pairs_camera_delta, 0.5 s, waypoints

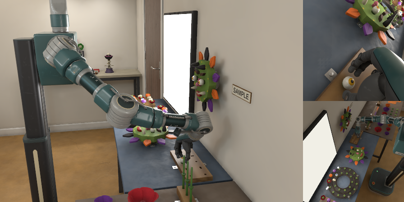R 137 247 1222, 0 96 29, -43 -26 86, 36, tips 15 22 124, 24 72 125, 6 72 125, -10 40 66, -21 39 60. Base. Camera 626, -1 -96 -28

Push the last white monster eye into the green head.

position x=+0 y=+3 z=+0 rotation rx=-0.3 ry=+0.0 rz=-0.5 grip=-5 thumb thumb_x=+0 thumb_y=+5 thumb_z=+0 index index_x=+0 index_y=-4 index_z=+0 middle middle_x=+0 middle_y=-5 middle_z=+0 ring ring_x=+0 ring_y=+0 ring_z=-1 little little_x=+0 little_y=+0 little_z=+0 | base forward=+0 left=+0 turn_left=+0.0
